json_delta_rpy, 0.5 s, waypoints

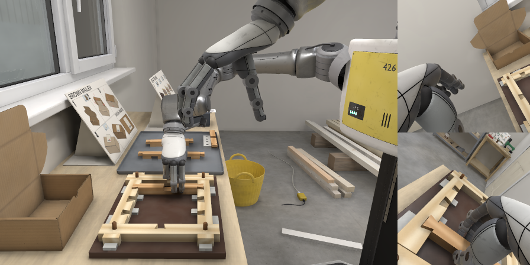R 635 -103 46, 2 0 -100, 21 98 1, 18, tips 16 34 134, 26 69 135, 7 69 135, -11 46 60. L 603 203 331, 0 0 -100, -100 0 0, 104, tips 9 10 133, 25 -112 135, 6 -113 135, -11 -113 131. Base. Camera 743 645 448, -21 -93 -31, -98 22 1

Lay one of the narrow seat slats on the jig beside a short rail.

{"right": {"position": {"x": -0.3, "y": -0.7, "z": -4.1}, "rotation": {"roll": 0.0, "pitch": -0.1, "yaw": 0.1}, "grip": 0.04, "thumb": {"thumb_x": 2.2, "thumb_y": 23.2, "thumb_z": -8.7}, "index": {"index_x": -2.2, "index_y": -10.6, "index_z": -3.5}, "middle": {"middle_x": -1.2, "middle_y": -11.3, "middle_z": -4.9}, "ring": {"ring_x": 0.0, "ring_y": -0.8, "ring_z": 0.6}}, "left": {"position": {"x": 0.2, "y": 0.5, "z": -0.2}}, "base": {"forward": 0.9, "left": 0.5, "turn_left": 0.0}}
